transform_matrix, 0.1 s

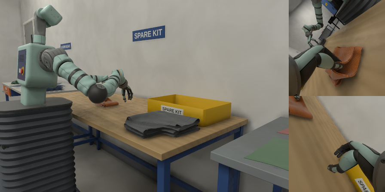R 490 -244 107, 13 5 -99, 92 37 14, 37, tips 13 14 104, 17 64 105, 3 64 105. L 550 168 46, -5 -22 -97, 50 84 -22, 0, tips 12 -32 106, 15 -45 106, 3 -43 105. Base. Camera -288 -1369 349, 63 76 -16, 77 -63 0
right matrix: -0.372 0.920 0.126 0.490 0.928 0.369 0.050 -0.244 0.000 0.136 -0.991 0.107; gripper: 0.037; thumb: 0.013 0.014 0.104; index: 0.017 0.064 0.105; middle: 0.003 0.064 0.105
left matrix: -0.862 0.504 -0.049 0.550 0.501 0.836 -0.225 0.168 -0.073 -0.218 -0.973 0.046; gripper: 0.000; thumb: 0.012 -0.032 0.106; index: 0.015 -0.045 0.106; middle: 0.003 -0.043 0.105
base: 0.000 0.000 0.000

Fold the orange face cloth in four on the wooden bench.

right matrix: -0.372 0.920 0.126 0.490 0.928 0.369 0.051 -0.244 0.001 0.136 -0.991 0.107; thumb: 0.013 0.015 0.104
left matrix: -0.867 0.496 -0.050 0.550 0.494 0.839 -0.228 0.168 -0.071 -0.223 -0.972 0.046; gripper: 0.001; thumb: 0.014 -0.053 0.099; index: 0.016 -0.031 0.101; middle: 0.004 -0.038 0.103
